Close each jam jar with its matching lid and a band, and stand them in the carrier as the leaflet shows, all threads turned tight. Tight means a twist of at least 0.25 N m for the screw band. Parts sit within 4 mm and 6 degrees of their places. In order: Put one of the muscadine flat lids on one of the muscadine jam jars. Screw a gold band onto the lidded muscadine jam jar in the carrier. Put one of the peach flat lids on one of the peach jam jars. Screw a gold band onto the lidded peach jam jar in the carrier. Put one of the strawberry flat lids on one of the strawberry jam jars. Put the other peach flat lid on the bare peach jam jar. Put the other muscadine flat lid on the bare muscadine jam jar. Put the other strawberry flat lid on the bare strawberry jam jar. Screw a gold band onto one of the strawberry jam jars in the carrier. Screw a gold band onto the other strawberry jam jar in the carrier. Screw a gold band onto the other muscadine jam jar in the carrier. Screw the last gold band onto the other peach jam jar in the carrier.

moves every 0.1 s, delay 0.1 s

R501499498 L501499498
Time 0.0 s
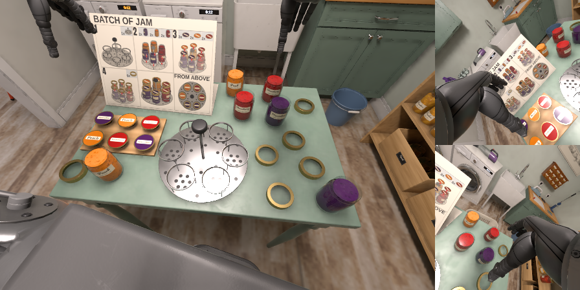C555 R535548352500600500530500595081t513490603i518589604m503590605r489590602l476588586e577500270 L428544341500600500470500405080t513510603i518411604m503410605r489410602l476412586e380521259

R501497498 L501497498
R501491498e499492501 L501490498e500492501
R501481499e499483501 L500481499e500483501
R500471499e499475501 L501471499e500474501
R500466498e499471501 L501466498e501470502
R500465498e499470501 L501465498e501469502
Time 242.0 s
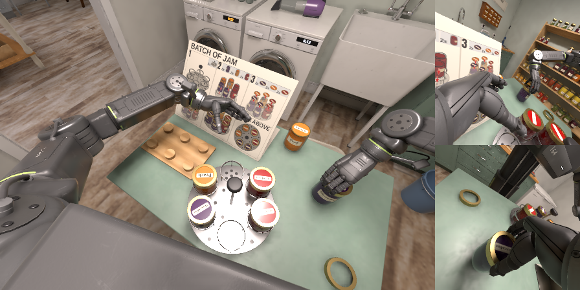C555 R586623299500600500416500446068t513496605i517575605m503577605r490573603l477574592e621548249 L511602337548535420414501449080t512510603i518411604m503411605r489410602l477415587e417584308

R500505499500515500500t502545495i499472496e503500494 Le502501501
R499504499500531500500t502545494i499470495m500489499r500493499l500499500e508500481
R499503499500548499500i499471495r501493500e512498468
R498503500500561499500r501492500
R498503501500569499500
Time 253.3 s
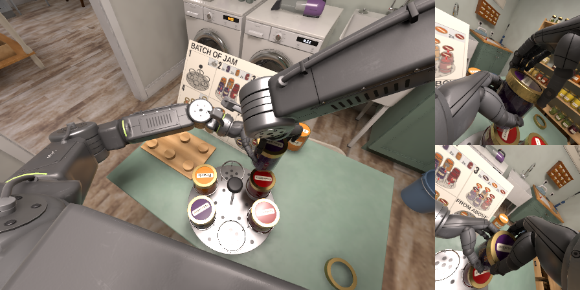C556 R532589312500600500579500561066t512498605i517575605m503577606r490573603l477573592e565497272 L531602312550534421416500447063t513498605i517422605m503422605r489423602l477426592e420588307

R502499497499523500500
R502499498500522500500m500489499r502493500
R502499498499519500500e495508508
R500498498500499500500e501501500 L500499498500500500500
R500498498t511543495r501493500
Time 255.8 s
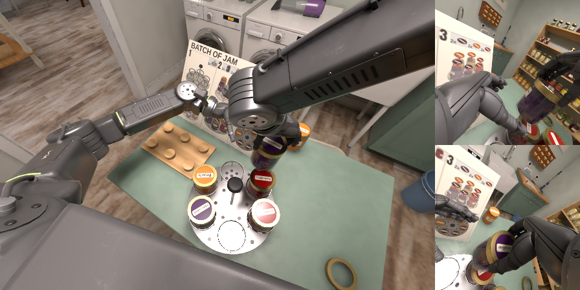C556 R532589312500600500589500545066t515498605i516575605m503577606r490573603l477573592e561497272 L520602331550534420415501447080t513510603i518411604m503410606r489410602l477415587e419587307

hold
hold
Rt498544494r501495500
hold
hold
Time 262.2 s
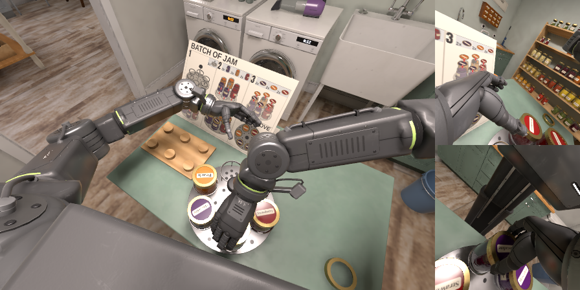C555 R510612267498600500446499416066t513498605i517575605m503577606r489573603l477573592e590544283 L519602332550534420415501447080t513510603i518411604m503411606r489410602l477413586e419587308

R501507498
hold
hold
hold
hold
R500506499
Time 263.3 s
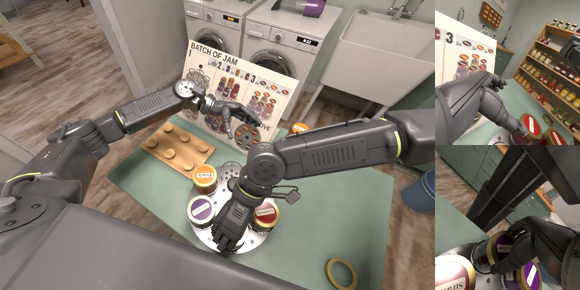C556 R509620267497600500446499416066t513498605i517575605m503577606r489573603l477573592e589548284 L519602332550534420415501447080t513510603i518411604m503410606r489410602l477413586e419587308

R500507499
hold
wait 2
R500498499
hold
hold
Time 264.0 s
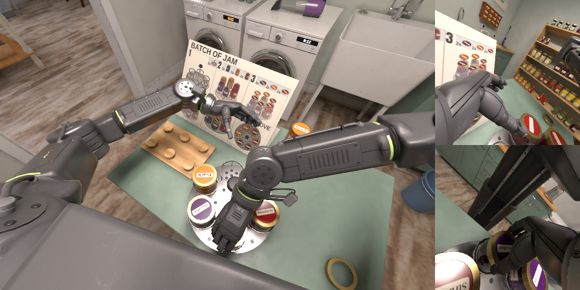C555 R509622267497600500446499416066t513498605i517575605m503577606r489573603l477573592e588550284 L519602332550534420415501447080t513510603i518411604m503411606r489410602l477413586e419587308

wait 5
Rt501542495i499471496m501490499r501494500
R500501499t500520501i499486500m501495500r501497500
R500501499500499500500t500499500i501500500m499500500r500501500
Ri500501500m500501500l500501500
R501501499500500500500t500499500i500502500m500502500r500502500l500502500
Rt499499500i500502500m500502500r500502500l501501500
R501501499500500501500t499498500i500503500m500503500r500504500l500502500
Rt500495499i500509500m500510500r500514500l500510496
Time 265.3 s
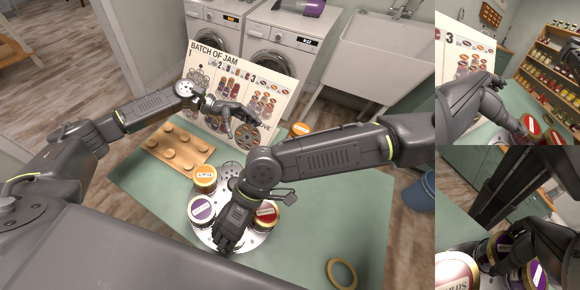C555 R510623267497600500446499416072t513495604i517578605m503579606r489576603l477574592e588550284 L519602332550534420415501447080t513510603i518411604m503410606r489410602l477413586e420587308

R500498498500500500500
R500490498t500497499i500507499m500507499r500510499l500509496
R502481498500501499500i500503499l500506497
R512472496500505499500
R526470492500509500500e533476477
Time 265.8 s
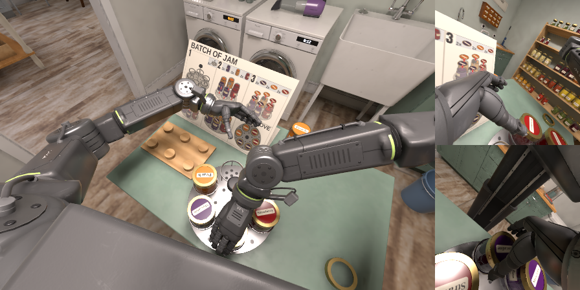C555 R510621267497600500446498416081t513490603i518588605m503589606r489590602l477585587e589549284 L519602332550534420415501447080t513510603i518411604m503411606r489410602l477413586e419587308

R545480488500515500500
R561494484499520499500
R570508481499524499500
R573516479499526499500
R573522478499526499500
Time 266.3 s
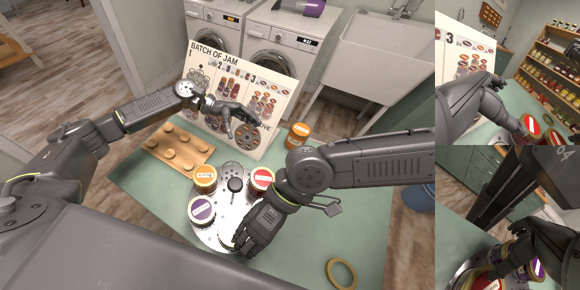C555 R526615264497600501431499428081t513490603i518589604m503589605r489590602l476587586e608543269 L519602332550534420415501447080t513510603i518411604m503410606r489410602l477413586e419587308

R572524478499526499500e552524390
R572526478499525499500e538527382
R572526478499525499500e522527382
R572526478499525498500
R570525479498524498500
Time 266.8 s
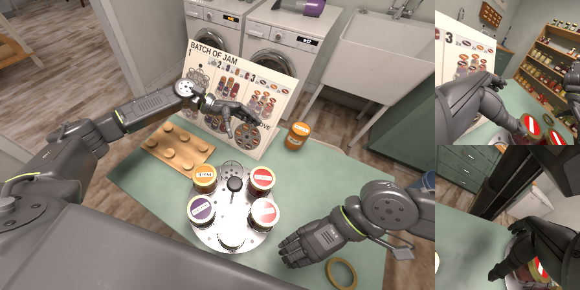C555 R553623257497600501411497455081t513490603i518589604m503589605r489590602l476587586e627551228 L518601332550534420415501447080t513510603i518411604m503410606r489410602l477413586e419587308

R563523481498522497500
R554520484499518498500
R542516487499515498500
R532512490499511498500
R520507493
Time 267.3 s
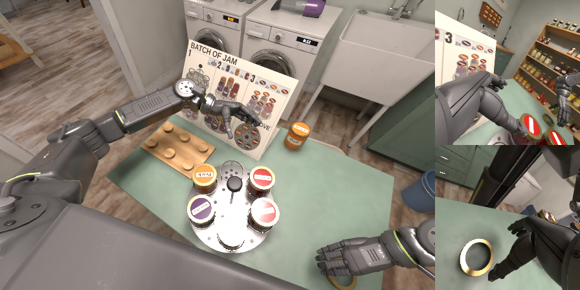C555 R576631251498600500402498481081t513490603i518589604m503589605r489590602l476587586e625554199 L519602333550534420415501447080t513510603i518411604m503410606r489410602l477413586e419587308

hold
R504501498500501499500
hold
hold
hold
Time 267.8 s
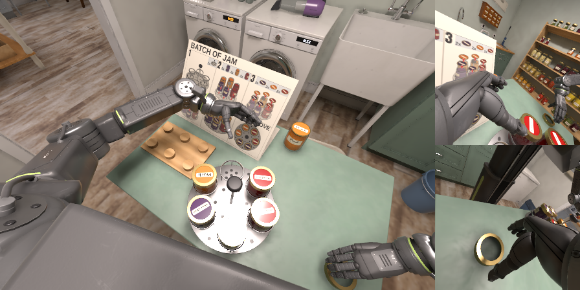C555 R581633249500600500401500487081t513490603i518589604m503589605r489590602l476587586e624553195 L519602333550534420415501447080t513510603i518411604m503410606r489410602l477413586e419587308

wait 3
R498505496t500501501i500498501m501498500r500498500l500499501
R498511493i500499501
R497518491
R498523491
R498524493500501499500
R499523495
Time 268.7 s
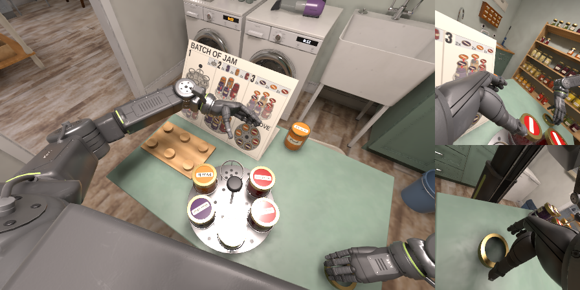C555 R581638247500600500401499487081t513491604i517587605m504588605r489588602l476586587e625554196 L519602333550534420415501447080t513510603i518411604m503410606r489410602l477413586e419587308

R499518496
R499514498
R499509498501500500500
hold
hold
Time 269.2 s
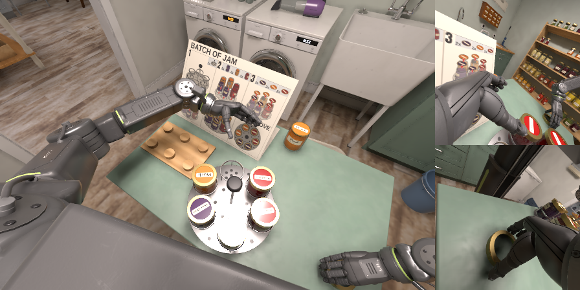C555 R580645246500600500401500488081t513491604i517586605m504588605r489588602l476586587e626555199 L519602333550534420415501447080t513510603i518411604m503410606r489410602l477413586e419587308

hold
hold
Rt500507501i500496500m500495500r500495500l500498501
Ri500496500
Rt500507501i500497500m500495500r500495500l500498501
Rt500502500i500502499m500495500r500495500
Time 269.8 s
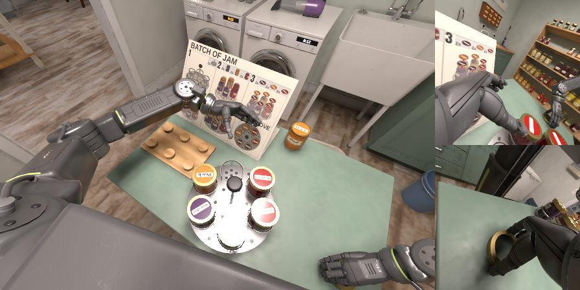C555 R580646246500600500401500487073t513496605i517581607m504583605r489584602l477585588e626555200 L519602333550534420415501447080t513510603i518411604m503410606r489410602l477413586e419587308

Rt500499500i500506498m500495500r500495500
Rm500495500r500495500l500502499
Rm500495500r500495500l500503499
Rt500506501i500503499m499500500r500499500
Rt500514502i500499501m500499500r500501500
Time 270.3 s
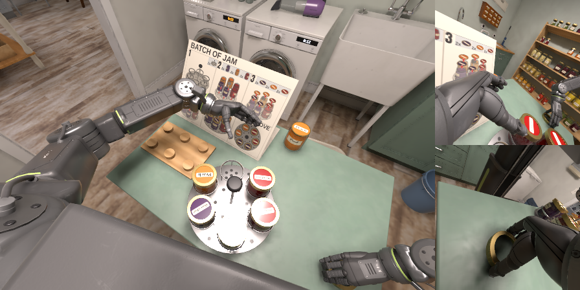C555 R580646246500600500401500487074t513494604i517583606m504578605r489576602l476586587e626555200 L519602333550534420415501447080t513510603i518411604m503410606r489410602l477413586e419587308

Rt500522501i500495501m500498500l500499501
Ri500494501m500494500l500499501
Rt500515500m500490499
R499494500i500493501r500496500
R499484501l500499501
R498475510500501500500i500495501m501490500r500497500l500499501
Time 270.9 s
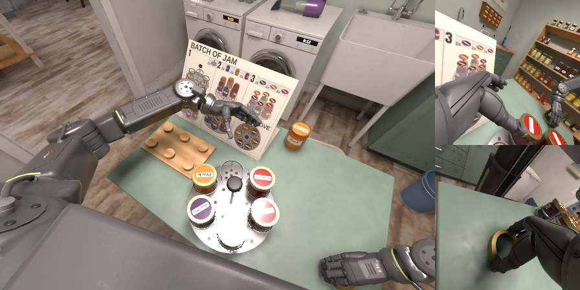C555 R580645246500600500401500487068t513501605i517581606m503581605r489578602l477584588e626555199 L519602333550534420415501447080t513510603i518411604m503410606r489410602l477413586e419587308

R498469525500504500500t499516500r501500500
R497468545500506500500
R497470562500509500500l500499501
R496473574500510500500r500498500l500499501
R495475580500511500500
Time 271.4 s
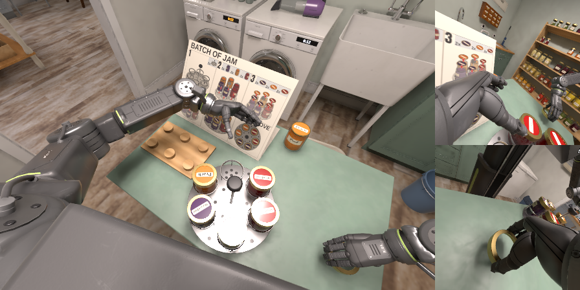C555 R580635257500600500400500492068t513501605i518581606m504581605r490578602l477581589e626554203 L519602333550534420415501447080t513510603i518411604m503410606r489410602l477413586e419587309

R495476582500512500500
R494476582501512500500l500499501
R494476583501512500500
R494476583501512500500
R495477584501512500500
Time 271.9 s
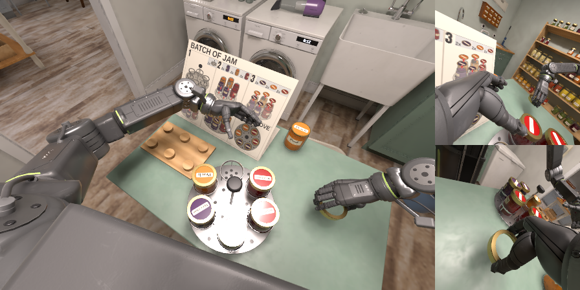C555 R579626287500600499400500507068t513501605i518581606m504581605r490577602l477579590e627554225 L519602332550534420415501447080t513510603i518411604m503411606r489410602l477413586e419587308

R495477584501512500500
R495477583501512500500e478498562
R495477583501512500500e473496563
R495478582501512499500e468497563
R495480580501511499500e463497561
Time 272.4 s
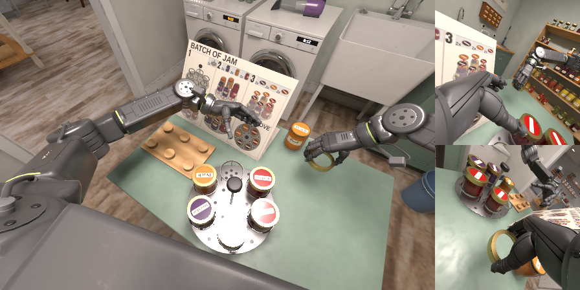C555 R577618319500600499403500522068t513501605i518581606m504581605r490577602l477579590e621553249 L519602332550534420415501447080t513510603i518411604m503410606r489410602l477413586e419587308

R495483574502511499500
R496488565502509499500
R497495553502508499500
R498502540501506499500
R499505526
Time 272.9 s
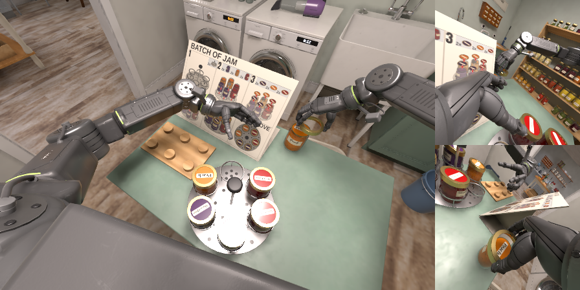C556 R575612346500600499406500535068t513501605i518581606m504581605r490577602l477579590e607554269 L519602332550534420415501447080t513510603i518411604m503411606r489410602l477413586e419587307

R500506514501503499500
hold
hold
R500500499
hold
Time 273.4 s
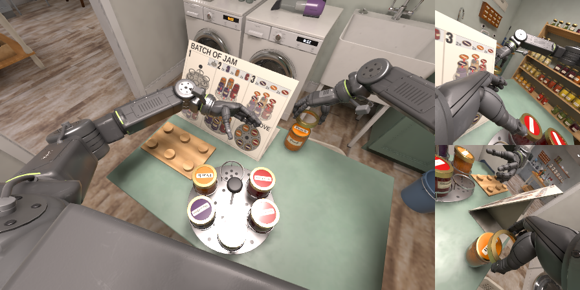C556 R575614354500600500408500539068t513501605i518581606m504581605r490577602l477579590e601556274 L518602332550534420415501447080t513510603i518411604m503411606r489410602l477413586e419587307

hold
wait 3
R499502495501499504500
R498504491503499507500
R497508487504499510500
R496511484504500510500
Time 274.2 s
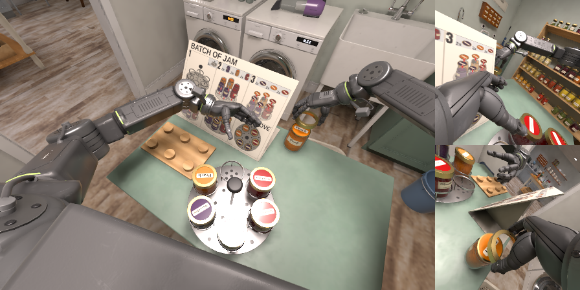C556 R575615353497600501408496538068t513501605i518581606m504581605r490577602l477579590e602557273 L519602332550534420415501447080t513510603i518411604m503410606r489410602l477413586e419587307

R496513487503500508500
R497514490
R498512494e500506499
R498509497
R497505499
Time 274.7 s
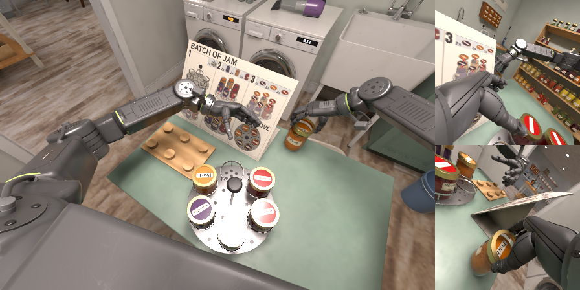C555 R573620349488599504408488538068t513501605i518581606m504581605r490577602l477579590e606561269 L518602332550534420415501447080t513510603i518411604m503410606r489410602l477413586e419587308

R496503500
hold
R497500500500500499500
R498501500499500496500
R498503500497500493500t499515501i499496501m501491500r499499500
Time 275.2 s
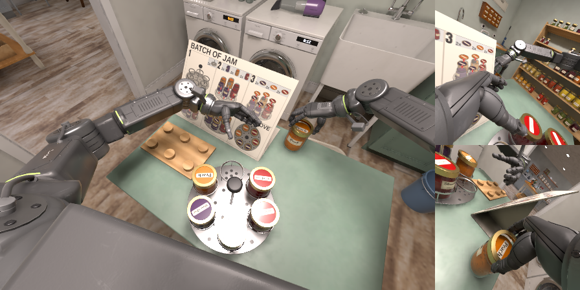C555 R573621349489599504408488538068t513500605i518581607m504580605r490577602l477579590e605561270 L518602332550534420415501447080t513510603i518411604m503410606r489410602l477413586e419587308

R498505500496500491500
R498506499496500491500
R499504499498500493500
hold
hold
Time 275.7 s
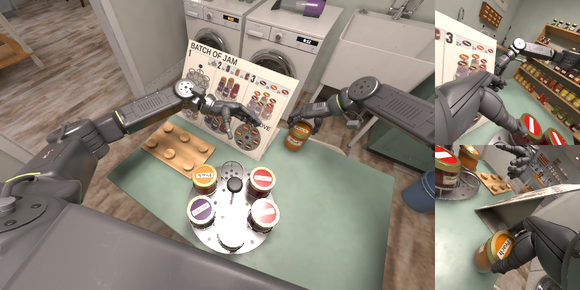C556 R573623350499600500408499538068t512500605i517581607m504580605r489577602l477579590e603560272 L519602332550534420415501447080t513510603i518411604m503410606r489410602l477413586e419587307

hold
hold
R499503499t501528499i499488502m501487500
R499505498500503500500t502543493i499480502m500483499
R498505498500515500500t503544492i499479501r501498501
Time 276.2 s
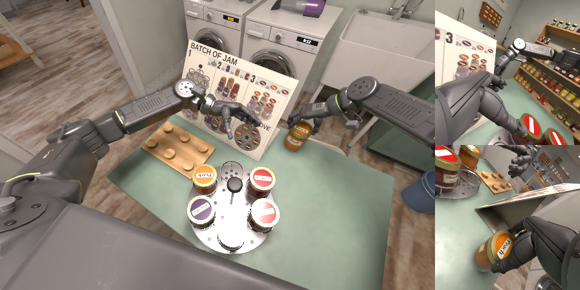C556 R572623350500600500408500538067t512501605i517581607m504580605r489577602l477579590e603559272 L518602332550534420415501447080t513510603i518411604m503410606r489410602l477413586e419587308

R499505498499529500500e513489489
R499504500499545500500r501497500e516477487
R498504500499554500500m501482498r501494500e510459493 Le502501501
R498504500500553500500
R498504499501545501500r500497500
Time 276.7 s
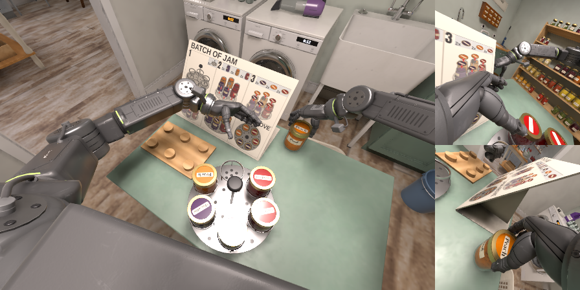C555 R572623351501600499434501575066t513502605i517580607m504580605r489577602l477579590e608553269 L519602332550534420415501447080t513510603i518411604m503410606r489410602l477413586e419587308

R499504499501537501500
R499503498500532501500e468451520
R499504497499532501500e481475512
R498504497499541501500e502512501
R499503499500552501500e514540495
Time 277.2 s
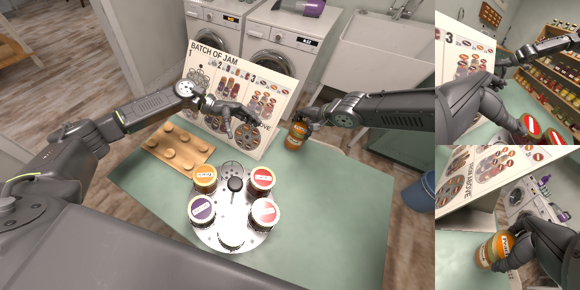C555 R572624350500600499477501597066t512502605i517580607m504580605r489577602l477579590e601534274 L519602332550534420415501447080t513510603i518411604m503410606r489410602l477413586e420587308

R501503500501559500500r501495501e510545498
R503501502502557500500t505544491i500480501m500485499r501495500
R503497501501542499500
R501493500501523499500
R501492499501499500500
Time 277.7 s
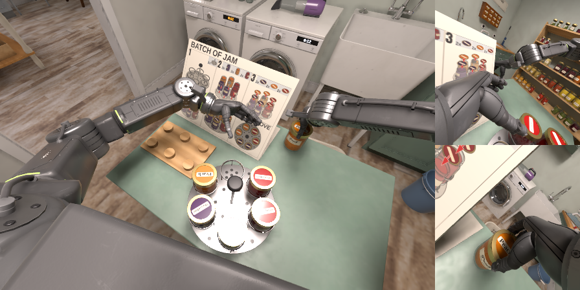C555 R572623351500600499540501591066t513502605i517580607m504581605r489577602l477579590e603544274 L519601332550534420415501447080t513510603i518411604m503410606r489410602l477413586e419587308

R500492498501480500500t501544491r501496500
R500494497501463500500
R500496496500452500500
R501497496500447500500e514500486
R501496498501446500500e510501490
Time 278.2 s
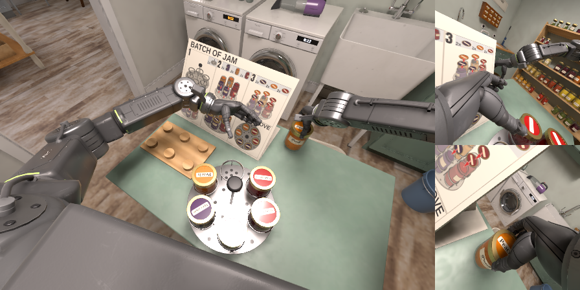C556 R571622350500600498501502600066t513503605i518580607m503581605r489578602l477579590e607544269 L518601332550534420415501447080t513510603i518411604m503410606r489410602l477413586e419586308

R502496499502449501500t500543491m501484499r501495500e509511491
R502495500503452501500e507522494
R501499500503463501500e505525494
R500505500
R499507499502497501500
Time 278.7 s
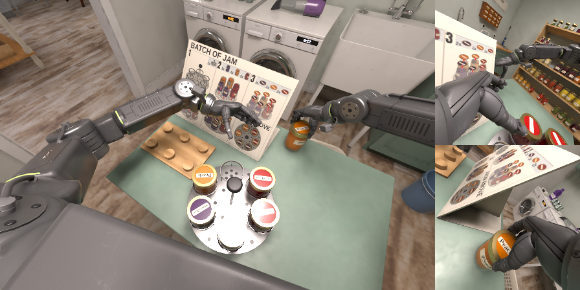C556 R572623350501600499449501586066t511503605i518580607m504581605r489578602l477579590e609548266 L518602332550534420415501447080t513510603i518411604m503410606r489410602l477413586e419587307

R499506499501517501500
R499504498499532500500e495486506
R499504499499541500500t501543491r501493500e498498503
R499504500500547500500e497507504
R500503501501553500500e494512507 Le501501500
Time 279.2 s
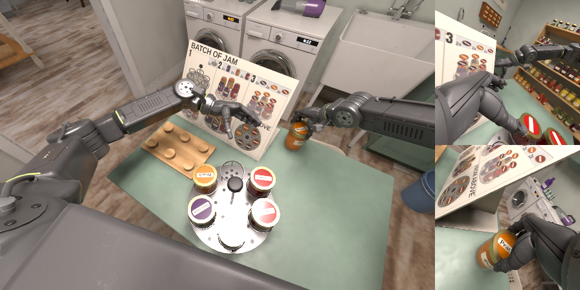C555 R572624350500600499473501596066t508503605i518581606m504582605r489579602l477579590e609547268 L519602332550534420415501447080t513510603i518411604m503411606r489410602l477413586e420587308

R501503501502555500500t505542492i498479501m501482499
R501503501501554500500
R501501500501546500500
R501496499501531500500e487501513
R501492498501513500500e496496504
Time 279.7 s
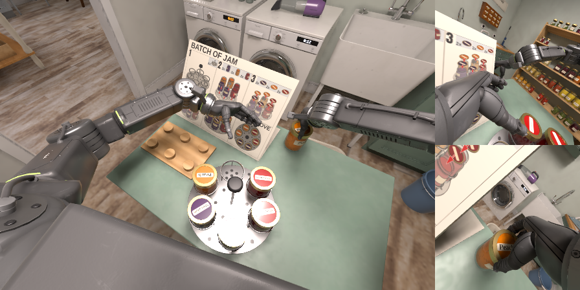C555 R572624351500600500537501593066t510503605i519581607m504582605r489579602l477579590e606551271 L519602332550534420415501447080t513510603i518411604m503410606r489410602l477413586e420587308

R501492498501492500500e504492497
R500492498500474500500t504543491i497479501
R500494497500458500500
R499497496500449500500
R501497496501445500500
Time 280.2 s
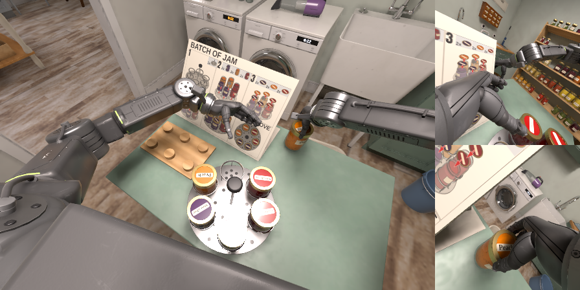C556 R571622350500600499518501598066t511503605i518581606m504582605r489578602l477579590e607549270 L518601332550534420415501447080t513510603i518411604m503411606r489410602l477413586e419587307

R501496498502445500500
R502494499502448501500m501483499r501494500
R501495500503455501500
R500501500503469501500
R499506500502487501500
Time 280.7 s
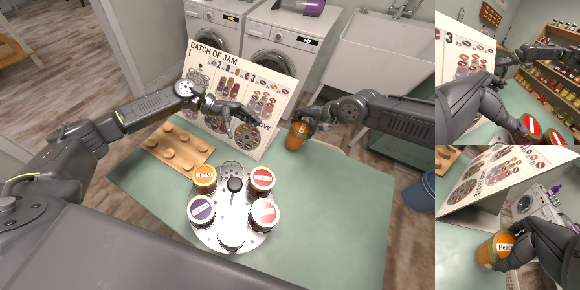C556 R572622349501600499452501588066t512503605i518581606m504582605r489578602l477579590e610550266 L518601332550534420415501447080t513510603i518411604m503410606r489410602l477413586e419587307

R499507500501508501500e496495505
R499504500500525500500e495484507
R499503499499538500500e497487506
R499503499500545500500
R499502500501551500500
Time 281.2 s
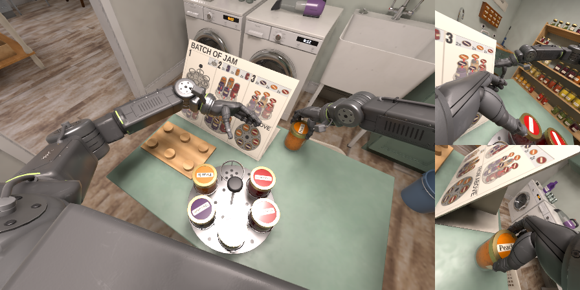C555 R572624350500600499468501595066t511503605i518581606m504582605r489578602l477579590e610549267 L519602332550534420415501447080t513510603i518411604m503411606r489410602l477413586e419587308

R500502500501555500500e489509512
R500502500501555500500
R500502500501551500500
R500501500501537500500
hold
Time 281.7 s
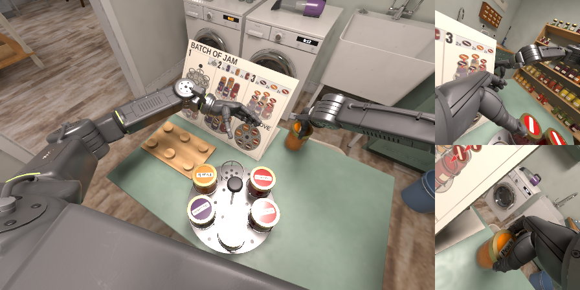C555 R572624351499600499534501594066t511503605i518581606m504582605r489579602l477579590e606551270 L519602332550534420415501447080t513510603i518411604m503411606r489410602l477413586e419587308

hold
R501501498500504499500
hold
hold
hold
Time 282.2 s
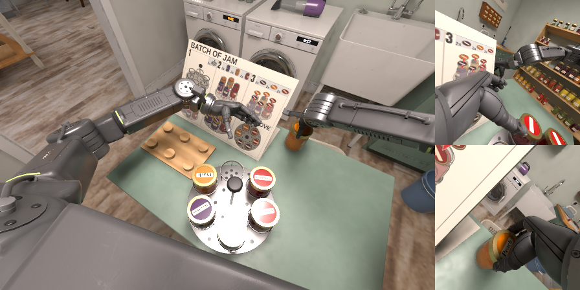C555 R572624351500600500546500589066t511503605i518581606m504582605r489579602l477579590e604552272 L519602332550534420415501447080t513510603i518411604m503410606r489410602l477413586e419587308

hold
R500499498
R500493498500499500500e501495499
R499486496500497500500e502491499
R498480491501489500500e509487491
R495475485501479500500e516483483
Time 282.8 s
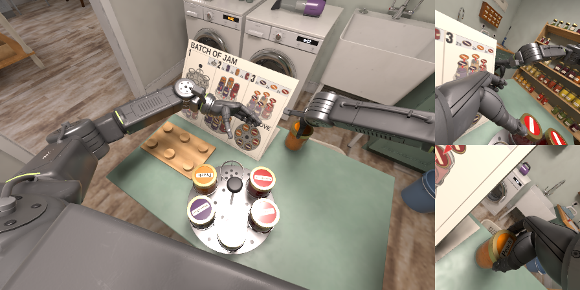C556 R571622350500600500545500589066t512503605i518581606m504582605r489578602l477579590e604551272 L518602332550534420415501447080t513510603i518411604m503411606r489410602l477413586e419587307

R493473477501467500500t501542491i497478501m502483499e523481474
R491474471500458500500
R490474466500451500500
R488475464500447500500
R486475463500445500500e518480470
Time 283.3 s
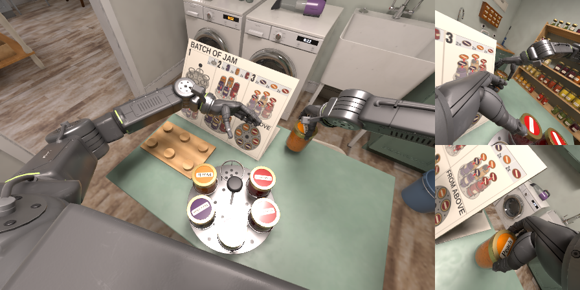C556 R569613341500600500500500600066t511503605i517581606m504582605r489578602l477579590e612544263 L518601332550534420415501447080t513510603i518411604m503410606r489410602l477413586e419587308

R483474465500444501500
R479473467501443501500
R474473471501443501500
R470472475501443501500
R467473477500443501500
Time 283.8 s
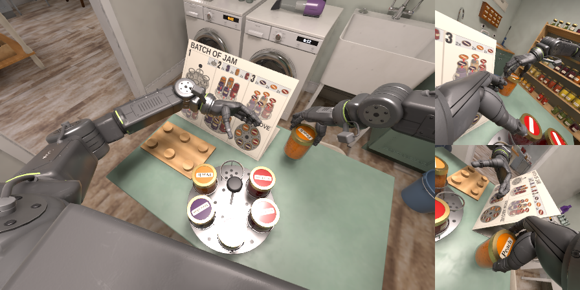C555 R562605329501600500433501574066t511503605i516581606m504582605r489578602l477579590e618540253 L518602332550534420415501447080t513510603i518411604m503411606r489410602l477413586e419587308

R465473480500442502500
R463473482499442502500e482509530 L500499500
R462473484499442502500e476505536 L503499504500498500500
R461474487500443501500e469502542 L508499506500495501500
R463476489500446501500e466498541 L518500496500493501500
